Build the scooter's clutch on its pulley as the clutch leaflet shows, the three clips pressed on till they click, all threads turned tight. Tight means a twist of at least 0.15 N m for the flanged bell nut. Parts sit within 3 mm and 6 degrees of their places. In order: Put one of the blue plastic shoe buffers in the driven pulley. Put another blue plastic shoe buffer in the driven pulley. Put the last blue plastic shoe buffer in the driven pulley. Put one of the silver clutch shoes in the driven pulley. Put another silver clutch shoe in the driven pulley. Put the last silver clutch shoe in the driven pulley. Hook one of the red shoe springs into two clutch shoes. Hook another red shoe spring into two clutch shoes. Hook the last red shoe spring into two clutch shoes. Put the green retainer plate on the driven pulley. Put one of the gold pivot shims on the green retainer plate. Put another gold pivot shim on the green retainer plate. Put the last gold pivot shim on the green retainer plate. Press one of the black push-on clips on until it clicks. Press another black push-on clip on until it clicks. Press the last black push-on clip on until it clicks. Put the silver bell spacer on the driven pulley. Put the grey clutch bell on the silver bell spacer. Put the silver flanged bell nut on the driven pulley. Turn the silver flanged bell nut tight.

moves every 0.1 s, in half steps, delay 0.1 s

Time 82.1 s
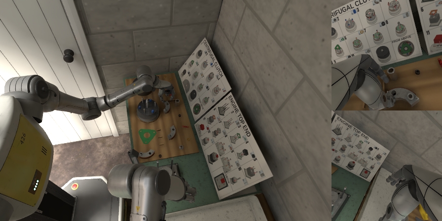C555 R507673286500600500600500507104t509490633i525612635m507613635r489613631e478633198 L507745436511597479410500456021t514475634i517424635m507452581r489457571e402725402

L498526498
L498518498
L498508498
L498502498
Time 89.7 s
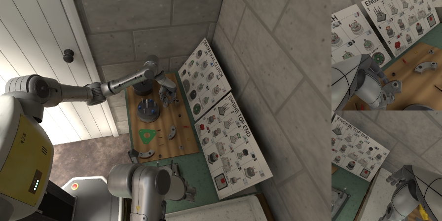C555 R507673286500600500600500507104t509490633i525612635m507613635r489613631e478632198 L504729425491596475401490498011t515469634i516431635m507452568r489455561e408714417

L450452504502436502500t503473491m500499499e470528474
L433472509502440502500t503473490
L423492510502448502500t503473490
L437510508500466502500t503473490
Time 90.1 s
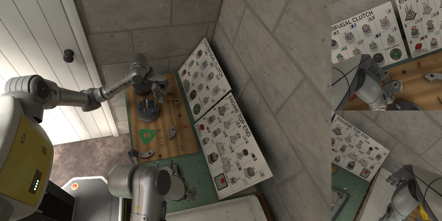C555 R507673286500600500600500507104t509490633i525612635m507613635r489613631e478632198 L493723427501597475411490456012t515469634i517431635m507451568r488453560e398721411

L458516503500484502500t503473490
L480514501t503473490
Lt503473490
L498498498500502502500t503473490
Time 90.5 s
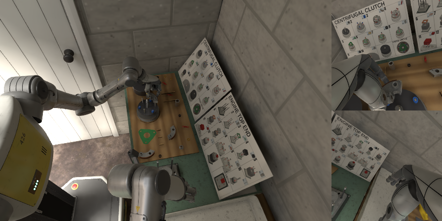C555 R507673286500600500600500507104t509490633i525612635m507613635r489613631e478633198 L487725428503597475414489450012t515469634i517431635m507451568r488453560e393723408

L498496498t503473490
Lt503473490
L496500501500502498500t503473490
L496502501501504496500t503473490
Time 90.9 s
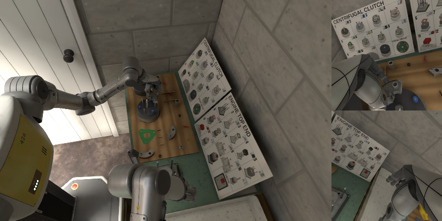C555 R507673286500600500600500507104t509490633i525612635m507613635r489613631e478633198 L487726428502597475414489451012t515469634i517431635m507451568r488453560e393723409

L496506499501504496500t503473490
L498508498t503473490
L500512498t503473490
L499516496t503473490
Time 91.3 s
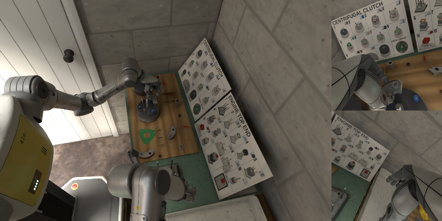C555 R507673286500600500600500507104t509490633i525612635m507613635r489613631e478633198 L487728428504597475412491453012t515469634i517431635m507451568r488453560e391724408

L498520496t503473490
L498520498t503473490
L498518498t503473490
L498514498t503473490
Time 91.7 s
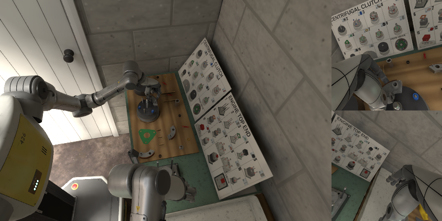C555 R507673286500600500600500507104t509490633i525612635m507613635r489613631e478633198 L487732428503597475413491452012t515469634i517431635m507451568r488453560e390725406

L498512498t503473490
L496512501t503473490
L496512501t503473490
L498510498t503473491
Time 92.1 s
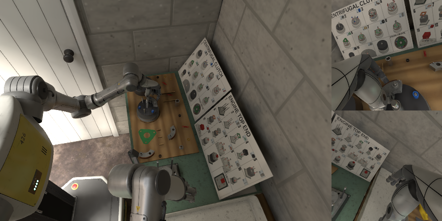C555 R507673286500600500600500507104t509490633i525612635m507613635r489613631e478633198 L487736428503597475412491453012t515469634i517431635m507451568r488453560e388725405

L498506498t502474491
Lt502473491
Lt502473490
Lt502473490
Lt502479494i503521493
Lt501493498i501507498
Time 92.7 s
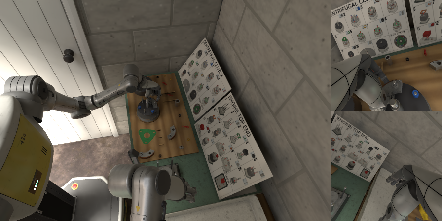C555 R507673286500600500600500507104t509490633i525612635m507613635r489613631e478633198 L487737428504597475412491452012t515469634i517431635m507451568r488453560e388726405

Lt500501500i501500500
Li500499500
Lt500501500
Li500500499
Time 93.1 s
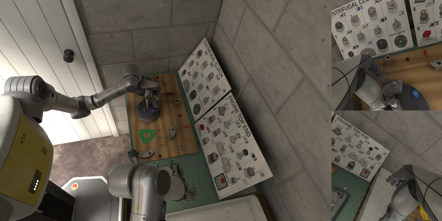C555 R507673286500600500600500507104t509490633i525612635m507613635r489613631e478633198 L487737428504597475412491452016t515472634i517428635m507451568r488453560e388726405

Lt499502500i500498500
Lt499504500i500497500
L498494498i500497500
L498472498500502498500t500501500m500501504r500502503
L500444498498504498500m500501506r500501505
L503418494496518501500m500500506r500501506
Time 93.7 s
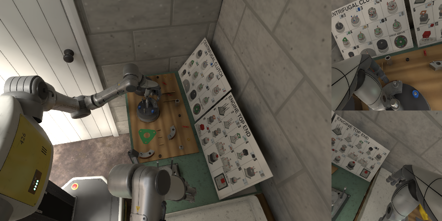C555 R507673286500600500600500507104t509490633i525612635m507613635r489613631e478633198 L487733428504597475412492453020t514475634i517425635m507452570r489454562e389724407

L510412483496534501500m499500506r501501506
L527448456494548499500m499501506r501501505
L544496430490556499500r500502504
L554526417490562501500m500500503e556488497
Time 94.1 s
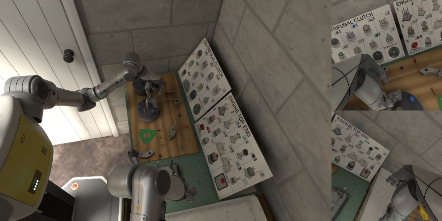C555 R507673286500600500600500507104t509490633i525612635m507613635r489613631e478633198 L491721422497596471403490477019t515474634i517425635m506453578r489456569e398719414

L554534415490564501500m500500502e564488494
L553538413490564503500r500500501e570484493
L551540413490564503500e575480490
L553538413490560503500e582478481
